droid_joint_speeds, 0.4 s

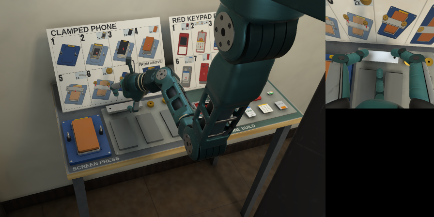R joints 24 5 91 53 -54 89, 551 -111 62, 54 -12 -84, -66 -67 -33, 62, tips 0 -39 152, 34 20 153, -34 20 152. Torso joints 776. Base. Camera -151 439 818, 51 -54 -67, -68 -73 7

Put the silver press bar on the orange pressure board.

[-0.11, 0.65, -0.68, -0.58, -0.49, 0.85, 0.58, 0.000, 0.000, 0.000, 0.000, 0.000, 0.000, 0.000, 0.000, 0.000, 0.000, 0.000, 0.000, 0.000]
